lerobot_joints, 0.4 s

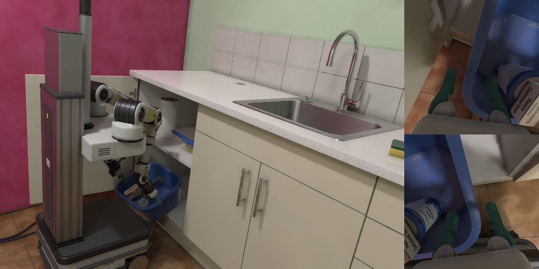R joints -39 99 2 96 30 -47 5, 330 -25 130, 56 2 -83, 9 -99 4, 51. L joints 27 104 -8 97 -23 -57 2, 299 307 116, 56 2 -83, 10 -99 4, 52. Torso joints 395. Camera -580 -1396 1054, 62 72 -31, 78 -61 12
{"right_j1.pos": -38.8, "right_j2.pos": 98.6, "right_j3.pos": 2.4, "right_j4.pos": 95.5, "right_j5.pos": 29.9, "right_j6.pos": -47.4, "right_j7.pos": 4.8, "right_grip.pos": 72, "left_j1.pos": 27.1, "left_j2.pos": 104.1, "left_j3.pos": -8.4, "left_j4.pos": 97.3, "left_j5.pos": -23.2, "left_j6.pos": -57.0, "left_j7.pos": 2.5, "left_grip.pos": 72, "t1.pos": 394.6}

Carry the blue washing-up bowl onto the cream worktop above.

{"right_j1.pos": -38.2, "right_j2.pos": 104.7, "right_j3.pos": 1.4, "right_j4.pos": 85.5, "right_j5.pos": 30.2, "right_j6.pos": -44.2, "right_j7.pos": 3.3, "right_grip.pos": 72, "left_j1.pos": 26.8, "left_j2.pos": 109.0, "left_j3.pos": -7.2, "left_j4.pos": 87.9, "left_j5.pos": -22.6, "left_j6.pos": -53.0, "left_j7.pos": 3.3, "left_grip.pos": 72, "t1.pos": 394.7}
